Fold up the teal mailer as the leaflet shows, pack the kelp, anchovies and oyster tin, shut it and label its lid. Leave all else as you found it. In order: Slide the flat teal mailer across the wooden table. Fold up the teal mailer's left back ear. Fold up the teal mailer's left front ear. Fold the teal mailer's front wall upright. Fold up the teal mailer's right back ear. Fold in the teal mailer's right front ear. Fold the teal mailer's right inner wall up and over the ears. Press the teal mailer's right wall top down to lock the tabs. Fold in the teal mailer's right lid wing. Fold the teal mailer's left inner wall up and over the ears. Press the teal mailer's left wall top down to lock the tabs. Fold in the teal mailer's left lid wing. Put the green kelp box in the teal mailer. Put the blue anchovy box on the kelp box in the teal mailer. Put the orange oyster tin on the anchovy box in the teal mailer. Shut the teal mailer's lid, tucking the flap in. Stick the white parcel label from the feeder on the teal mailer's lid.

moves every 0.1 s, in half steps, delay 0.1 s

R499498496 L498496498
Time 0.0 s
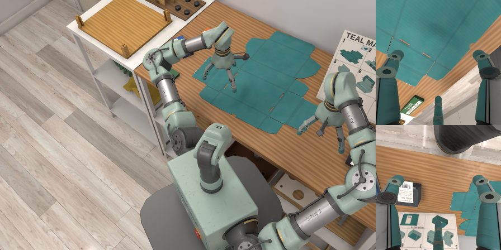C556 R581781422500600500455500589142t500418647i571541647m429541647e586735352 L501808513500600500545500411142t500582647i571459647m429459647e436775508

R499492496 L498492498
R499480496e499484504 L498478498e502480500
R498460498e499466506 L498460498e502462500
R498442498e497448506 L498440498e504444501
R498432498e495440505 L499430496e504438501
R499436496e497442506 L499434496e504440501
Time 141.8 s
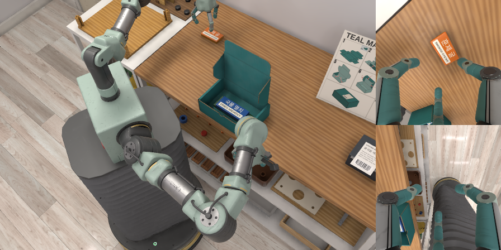C556 R518799400501600500406501467076t500454646i540523646m460523647e488750337 L486808599500600499569501573086t500552647i544475647m456475647e416751587

hold
L499506504
hold
hold
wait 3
L498498498
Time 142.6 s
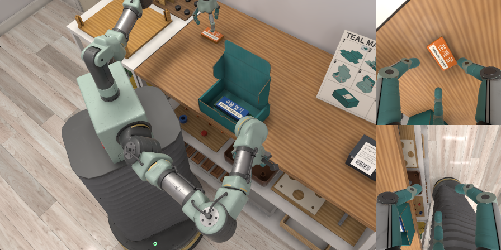C556 R518798400501600500406501467076t500454646i540523646m460523647e488750337 L487812602500600500569500573086t500552647i544475647m456475647e418753587

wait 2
L500526498500498500500t500503500i504498500m496498500
L500556500500496500500
L502580500500494500500t500503500
L502584502500494500500
L500574500
L498562500
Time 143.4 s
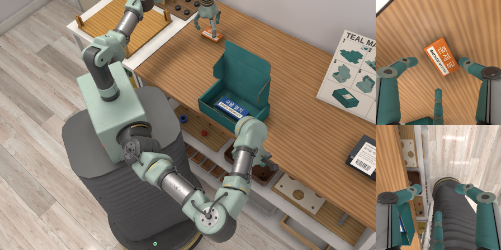C556 R518798400501600500406501467076t500454646i540523646m460523647e488750337 L488822602500600500567500574093t500555647i547473647m453473647e418759588

L498552500
L498546500
L498532500
hold
hold
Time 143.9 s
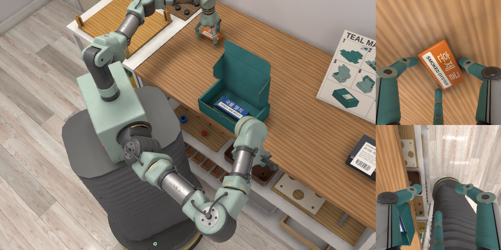C556 R518798400501600500406501467076t500454646i540523646m460523647e488750337 L488833602499600500566500575093t500555647i547473647m453473647e419765588

hold
hold
Lt500496500i497502500m504502500
Lt500495500i496502500
Lt500495500i496502500m504502500
Lt500496500i496502500m504502500
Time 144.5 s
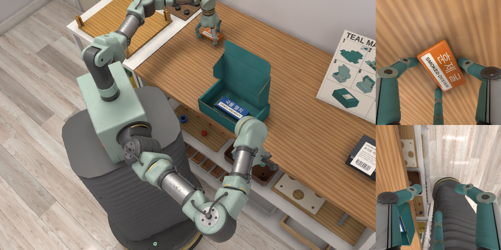C556 R518798400501600500406501467076t500454646i540523646m460523647e488750337 L488834602500600500566500575088t500552647i545474647m455474647e419765588

Lt500495500i496503500m504502500
Li496503500m504502500
Lt500501500i496503500m504503500
Lt500501500i501500500m504503500
Li501500500m504503500
Lm504503500
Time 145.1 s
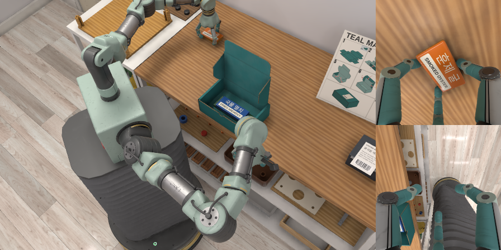C556 R518798400501600500406501467076t500454646i540523646m460523647e488750337 L488834602500600500566500575078t500549647i540477647m461477647e419765588

Lt500497499i496502499m503502499
Lt500492499i490506498m508505498
Lt500487498i485509497m512508497
Lt500487498i488508498m511508497
Lt500484497i491509498m510510497
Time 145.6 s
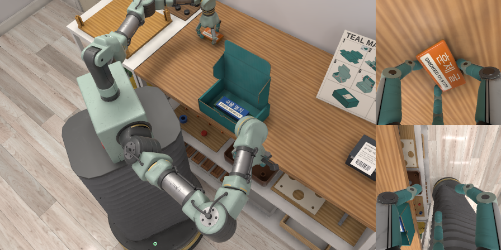C556 R518798400501600500406501467076t500454646i540523646m460523647e488750337 L488834602500600500566500575069t500548646i534478646m467479646e419765588

Lt500484498i495509499m507510498
Lt500486498i496510499m506511498
Lm505511498
hold
Li496510498m504512498
hold
L498494500t500485498i497511498m504512498
L496480497
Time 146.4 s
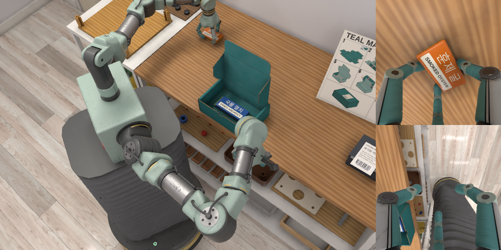C556 R518798400501600500406501467076t500454646i540523646m460523647e488750337 L488834602500600500566500575066t500549646i531480646m469480646e419765588

L495458495i498511499m503512498
L492428486
L492402480
L490382469i499511498m502511498
L485374462500502500500
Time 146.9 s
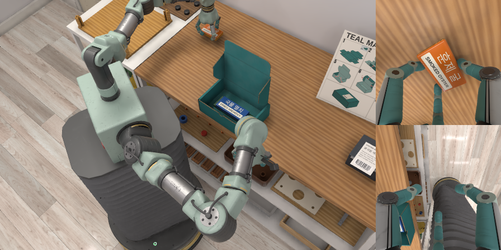C556 R518798400501600500406501467076t500454646i540523646m460523647e488750337 L487825600500600500566500575066t500549647i532480646m469481646e417761588

L476390443500508500500
L466414424500514500500
L452446401500522500500
L445470386500528500500
L438484376498532500500
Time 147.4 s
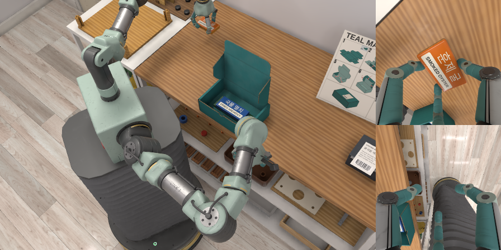C556 R518799400501600500406501467076t500454646i540523646m460523647e488750337 L483806589500600500571500571066t500549647i532481646m469481646e412750589

L437490372498534502500
L435492370498534502500
L436494368500534502500
L435494370500534500500
L438494376500532500500
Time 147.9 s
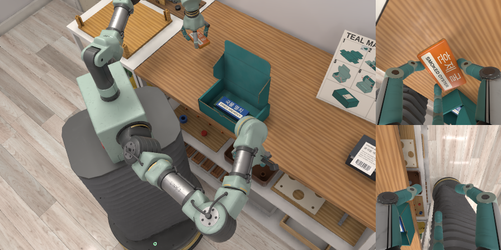C556 R518798400501600500406501467076t500454646i540523646m460523647e488750337 L471804564500600500585500553066t500549647i532481646m469481646e406749590

L454496410498524500500
hold
hold
hold
hold
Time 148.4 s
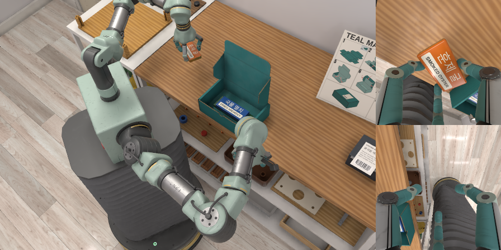C556 R518799400501600501406501467076t500454646i540523646m460523647e488750337 L463804548500600500592500540066t500549647i532481646m469481646e407749590

hold
B500499501
B500493507
B500482519
B501469533
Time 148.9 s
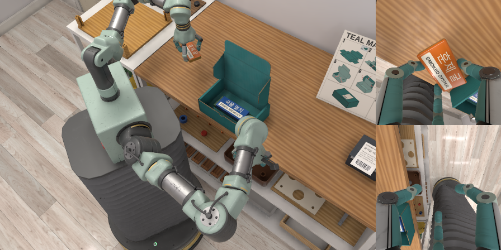C556 R518798401501600500406501467076t500454646i540523646m460523647e489750336 L463804548500600499591500540066t500549647i532481646m469481646e406749589

B502457544
B502448554
B502441561
B503438565
B504438564
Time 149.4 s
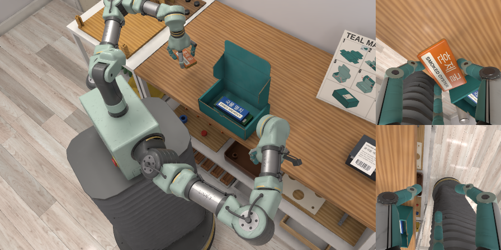C556 R536799401501600501413501452076t500454646i540523646m460523647e517750333 L457804537500600500584500555066t500549647i532481646m469481646e394749568

B504442561
B503447556
B502456547
B501466535
B500479522
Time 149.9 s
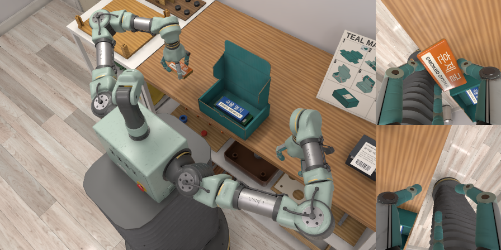C556 R559799406500600501425501434076t500454646i540523646m460523647e554750336 L452804522500600500570500572066t500549647i532481646m469481646e383749540

L491498502500500500500
hold
hold
hold
hold
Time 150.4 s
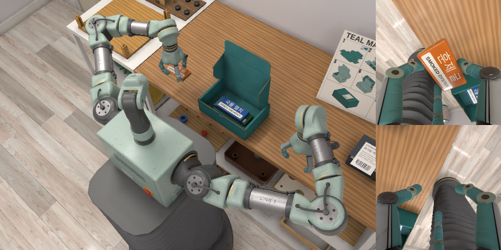C556 R561798408501600501428501431076t500454646i540523646m460523647e561750338 L450804520500600499567500574066t500549647i532481646m469481646e382749534

hold
hold
hold
Li499510498m503511498
hold
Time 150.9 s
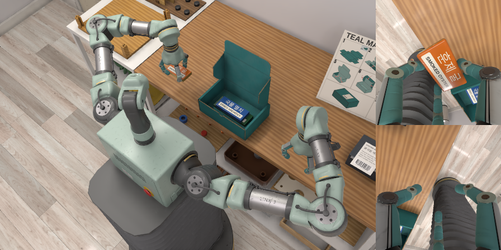C556 R562799407500600501427501431076t500454646i540523646m460523647e561750337 L451804519500600500567501574066t500549647i532481646m469481646e382749534

hold
hold
R500490510506506513500 L526512470
R499482524511512527500 L552526441500502500500
R501474535515518538500 L569530405
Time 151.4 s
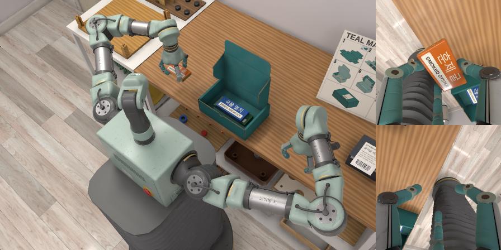C556 R562798408499600501427500432076t500454646i540523646m460523647e561750337 L452804519500600500567500574066t500549647i532481646m469481646e383749535

R503474539516520542500 L571524385
R503474539516520542500 L572514377
R501472539518520542500 L578510379500500498500
R498472540518520542500 L589506387
R498472540518520542500 L600504395
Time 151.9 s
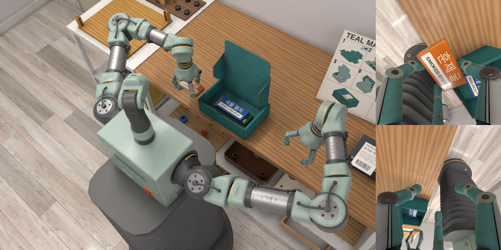C556 R562794416474596513421487440076t500454646i540523646m460523647e562751340 L466809499499600500568501573066t500549647i532481646m469481646e406751536

R500474541518520542500 L605502408
R500474541518520544500 L607500421
R498474540518520544500 L604500445
R496474540518520544500 L598502466
R494476540518520542500 L593508491
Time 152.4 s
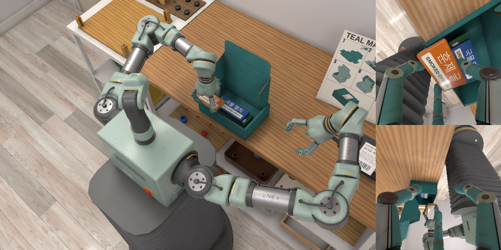C556 R562789424450582529420469449076t500454646i540523646m460523647e564754343 L486810481499600500568500574066t500549647i532481646m469481646e435751528

R496476542518520542500 L586516508
R496476540516520542500 L574530520
R496476540516520544500 L558542525
R496476540516520544500 L537550521
R494476540518520544500e504516509 L520552514
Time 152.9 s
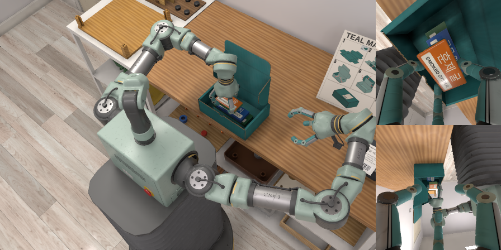C556 R561784432434561545425452454076t500454646i540523646m460523647e565757345 L503814482499600500568501574066t500549647i532481646m469481646e446754523

R494476540518522542500 L507548507
R495478538517520540500 L502538502
R497482528513516529500 L498524500
hold
hold
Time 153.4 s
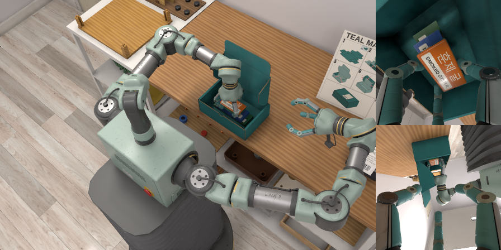C556 R561780440428536559434438458076t500454646i540523646m460523647e566761345 L506824484500600500568500574066t500549647i532481646m469481646e447760523

hold
hold
R496498499500500500500
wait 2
R496498501
R494496501
hold
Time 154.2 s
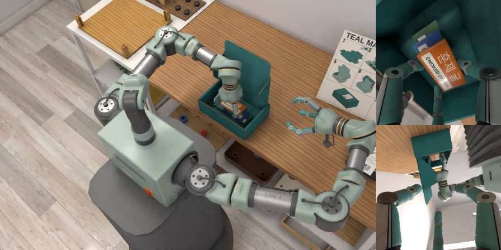C556 R561779441428532561436436458076t500454646i540523646m460523647e565761345 L506824484500600500568500574066t500549647i532481646m469481646e447760523

R494496501
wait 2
Lt500492499i499504499m502505499
Lt500501500i499500500m501500500
Lt500501500i501499500m499499500
Lt500502500i503499500m497499500
Lt500503500i504499500m496499500
Lt500505500i510495500m490496500
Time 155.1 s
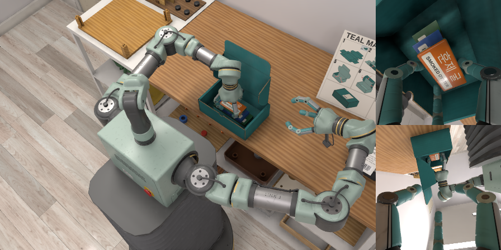C556 R560779442428532561436436458076t500454646i540523646m460523647e565761345 L506824484500600500568500574069t500552647i533480646m469479646e447760523

Li509495501m489495501
Lt500499500
Lt500496500
Lt500495500
Li501500500m499500500
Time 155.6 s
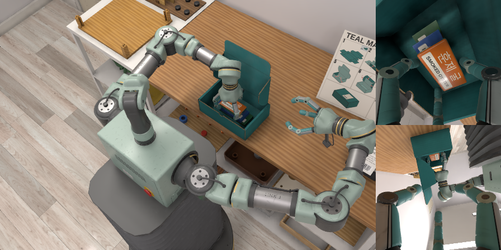C556 R560779442428532561436436458076t500454646i540523646m460523647e565761345 L506824484500600500568500574086t500554647i543475647m457475647e447760523

hold
hold
R496490511506506513500t500508500i493496500m507496500 L491464494t500498500
R494486523507512528500t500512500i490494500m510494500 L481434490
R494486523490518541500t500512500i490494500m510494500 L459418482
R495490513466520552500t500511500i490494500m510494500 L435426475
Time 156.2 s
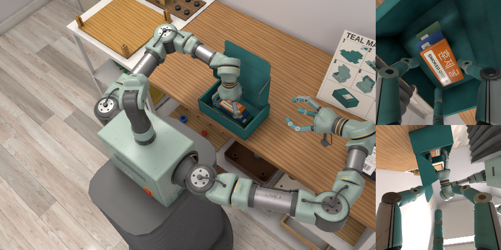C556 R560778444428525564439432459060t500463646i533519647m467519647e566762345 L505819483500600500568500574085t500551647i544475647m456475647e447758523

R497494506437524565500t500503500i495497499m505497499 L408446480
R496496501418526578500t500512496i484491494m516491494 L387466493t500501500
R496496501406528588500t500501500i498499500m502498500 L376480519
R496496501401530591500t500510497i488493496m512493496e501482506 L373488545
R498496502396530594500t500497502i504503503m496502503 L377492568
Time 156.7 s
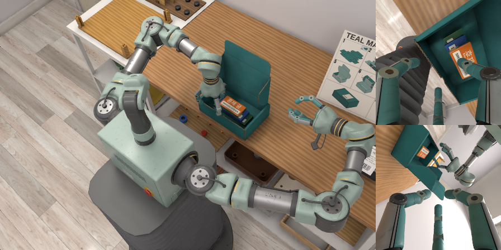C556 R560777445428520566477403505033t500474645i521512645m479512645e566762345 L487810482500600500568500574085t500551647i544475647m456475647e436752528

R498498500396530594500 L383492581
R498498500396530594500 L392494593
R496498497399528593500m497502501e500480508 L403492604
R496496499411526581500 L421488615
R495494505428520568500i501500500 L440486623
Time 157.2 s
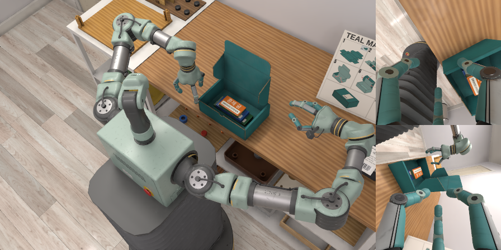C556 R560777445428521566540434564039t500472646i523514647m476513647e565759346 L466809499500600500568500574085t500551647i544475647m456475647e408751536

R491488537453514554500 L474480625
R484478574475508544500 L505476621
R478472606489504539500 L541472618
R475468619497502536500e520488608 L566468614
R473468619499502535500 L581466611
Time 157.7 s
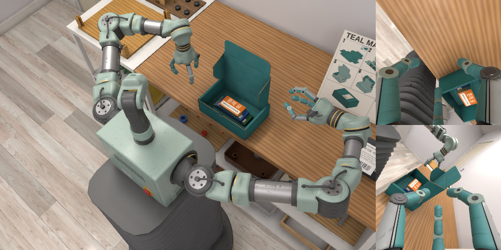C556 R558774456427513567562471573039t500472646i524514647m476514647e567756353 L464805523500600499568501574085t500551647i544475647m456475647e394749536

R471470610500504531500 L582466603
R466476591500504522500 L559472574
R462482572501502515500
R469490545
hold
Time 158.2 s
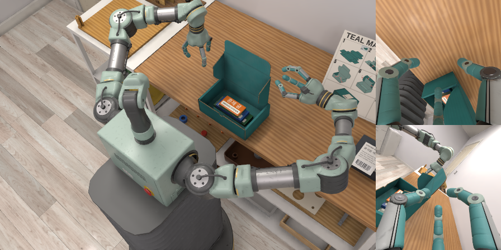C556 R553769476426501568566482573040t500472646i524514647m476514647e570755370 L477801539500600499568501574085t500551647i544475647m456475647e406745534

hold
hold
hold
R484498511t500504500i496498500m504498500 Lt500504500i504498500m496498500
R469496523i496497500m505497500 Lt500512500i511494500m489494500
R457496533t500505500i496497500 L498498500i510494500
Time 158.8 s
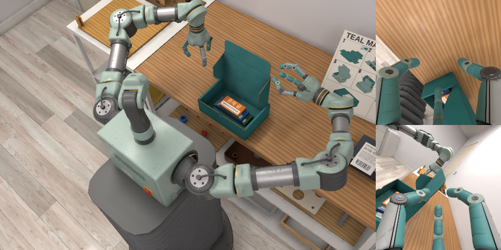C556 R551769478426500568567483572038t500473646i523514647m477513647e570755372 L477800539500600500568500574087t500552647i544474647m456474647e406745534

R456496536t500505500i495497500m505497500
R457498534t500504500i495498500m505497500
R459498533t500505500i495498500m505497500
R471498523t500504500i495497500m505497500
Rt500505500i495497500m505497500
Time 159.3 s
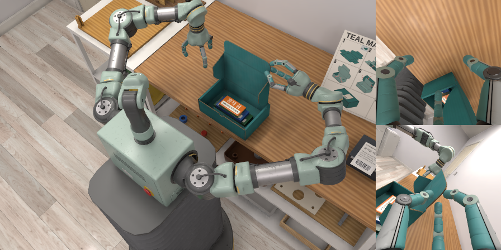C556 R543769485426500568567482573022t500481646i516510647m484509647e570755377 L477800539500600500568500574109t500563647i554469647m446469647e406745534

Rt500505500i495497500m505497500
Rt500505500i495497499m505497499
Rt500505500i495497499m505497499
Rt500499500i495497500m505497500
Rt500499500i496497500
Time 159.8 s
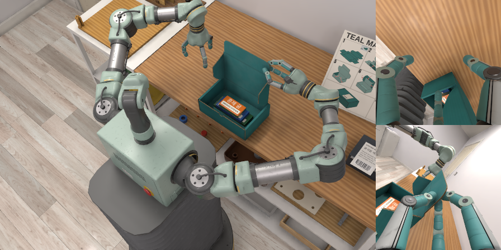C556 R541769486426500568567483572007t500487647i510506647m492505646e570754378 L477800539500600500568500574109t500563647i554469647m446469647e406745534

Ri495496500m504498500
Rt500505498i495496497m505497497
Rt500513494i486491490m514492490
Rt500519490i478487482m521488483
Rt500519489i477487481m522488482
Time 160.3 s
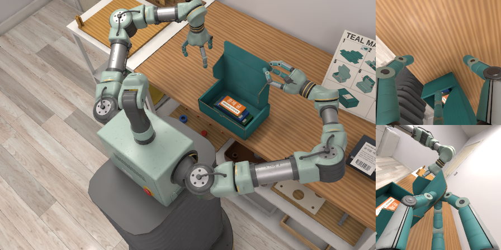C556 R541769486426500568567483573000t500488646i506504647m495502646e570754379 L477800539500600500568500574109t500563647i554469647m446469647e406745534

Rt500519489i477487482m523488482
R498496498
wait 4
R499494496
hold
hold
R498496498
hold
hold
R493498493512500490500
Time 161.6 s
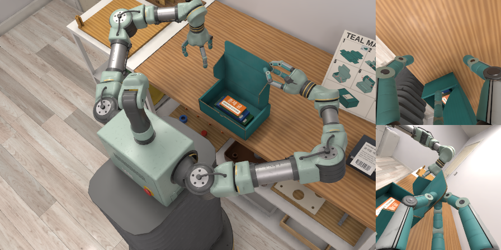C556 R542769486426500568567483572000t500489646i505504646m495502646e570754378 L477800539500600500568500574109t500563647i554469647m446469647e406745534

R490498488523500478500
R485500483532500470500
R485500483537500466500i478486482
R483502481537500464500
R485502481539500465500
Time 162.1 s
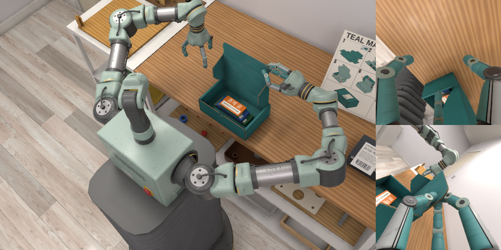C556 R540769484426500568562461568000t500489646i505505646m495501646e570756376 L477800539500600500568500574109t500563647i554469647m446469647e406745534

R485504481539500465500
R487506481539500465500
R487510481537500464500
R487512483538502462500 L504498499
R487516483538502462500 L535502501
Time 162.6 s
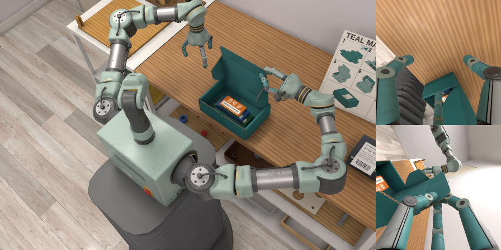C556 R537769481426499567550432554000t500489646i503507646m495501646e570760372 L477800539500600500568500574109t500563647i554469647m446469647e407745534

R487518483540502463500i481482482 L570506505
R489522484540500463500 L600510507
R490524486538500462500 L615512506
R490526486538500462500 L619514496
R490526486538502462500t500517490i482480482 L618516482
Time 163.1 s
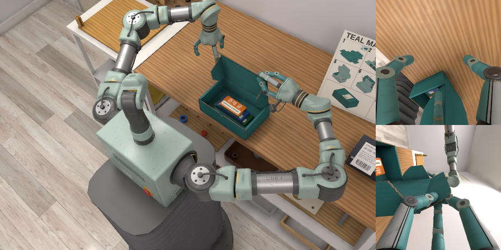C556 R534771478426499568531411533000t500490646i503508646m495502646e570764368 L492802540500600500568500574109t500563647i554469647m446469647e420746532

R489528484537502464500e499522485 L614520459
R489530484537502464500 L613524440
R489530484537500464500 L610528425
R487530483538500462500t500516491i480483483m524487481 L608532417
R489530484538500462500 L600536411
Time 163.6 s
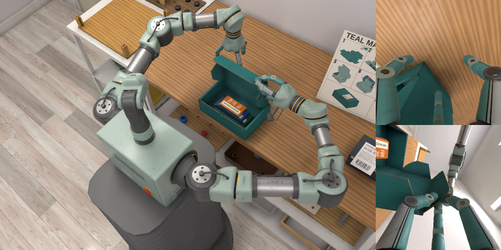C556 R531775475426499568508401507000t500491646i504507646m495502646e570768365 L514807531500600500568500574109t500563647i554469647m446469647e442749524

R487530483537500464500 L593540408
R487530483535500464500 L585544406
R487530485536500462500 L577546409
R487530485534500462500 L566546413
R487530485532500461500 L552544420
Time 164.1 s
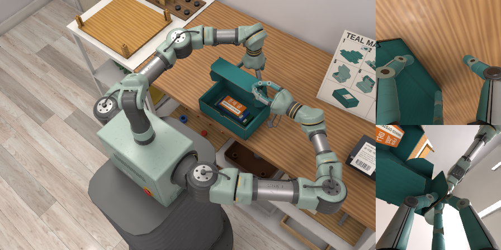C556 R529779472426500567483403482000t500491646i504507646m495503646e570773362 L532815514500600500568500574109t500563647i554469647m446469647e460754511

R488528488525500464500 L529538434
R490526488521500467500 L507532451
R492524490519500467500 L496520469
R492526490517498465500t500515491m524485480 L493510484
R490528490520496461500m523486481
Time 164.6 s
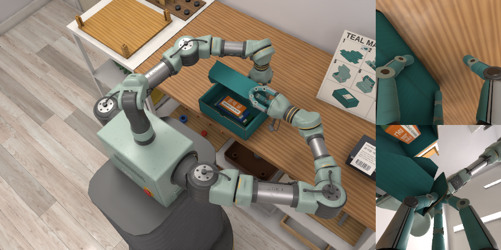C556 R526783469427505568462414465000t500491646i504507646m495503646e569775360 L537822503500600500568500574109t500563647i554469647m446469647e467759506

R490530490520496457500
R488532490521494455500 Lm500498500
R488534488519494453500
R486538487517492452500 Li500498500
R486542487516490450500
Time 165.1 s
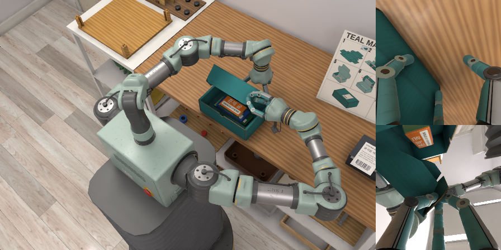C556 R524788467427516566442434452000t500492645i504507646m494505647e569775358 L537822502500600500568500574109t500563647i555470647m446470647e466759506

R488544488516488450500 Lm500496499
R490546490514488450500
R490546490514490450500t500514491 Li500496500
R490548490514490450500e502478500 Lm499494499e502504498
R488546490512488449500e502476502
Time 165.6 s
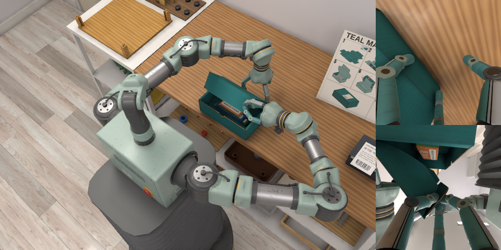C556 R521796463429531563430461440000t500493645i503507646m493506647e569773357 L537822503500600500567500574108t500563647i555469647m446471647e467760506

R484542487512486449500t500515490 Li500497499
R486544489508484449500 Lm499495500
R489544492505484452500
R493532497503488464500 Lm499495500
R496520499t500515491
